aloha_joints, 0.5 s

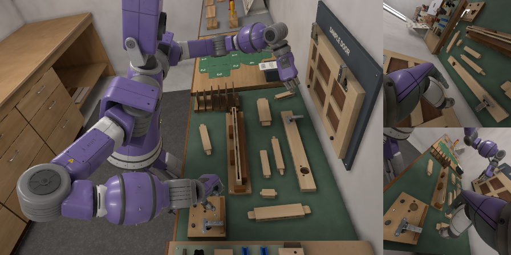R joints 82 117 -92 139 117 -31 -84, 255 -313 183, 27 -6 -96, 27 96 2, 24, tips 15 20 125, 15 74 126, 6 44 74, -10 40 66. L joints 86 39 -51 91 78 -80 -59, 572 148 258, 38 18 -91, 2 98 20, 16, tips 15 -25 124, 15 -69 125, 7 -44 74, -10 -40 66. Torso joints 470. Base. Camera 352 -750 908, -18 72 -67, 98 8 -19
[1.507, 0.683, -0.893, 1.581, 1.367, -1.405, -1.027, 0.17, 0.015, -0.025, 0.124, 0.015, -0.069, 0.125, 0.007, -0.044, 0.074, -0.010, -0.040, 0.066, 1.428, 2.049, -1.599, 2.418, 2.043, -0.546, -1.467, 0.25, 0.015, 0.020, 0.125, 0.015, 0.074, 0.126, 0.006, 0.044, 0.074, -0.010, 0.040, 0.066, 0.470, 0.000, 0.000, 0.000]

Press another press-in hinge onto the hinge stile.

[1.507, 0.683, -0.893, 1.583, 1.367, -1.405, -1.026, 0.17, 0.015, -0.025, 0.124, 0.015, -0.069, 0.126, 0.007, -0.044, 0.074, -0.010, -0.040, 0.066, 1.344, 1.872, -1.812, 2.272, 1.947, -0.509, -1.781, 0.26, 0.015, 0.019, 0.124, 0.015, 0.074, 0.125, 0.006, 0.044, 0.074, -0.010, 0.040, 0.066, 0.470, 0.000, 0.000, -0.001]
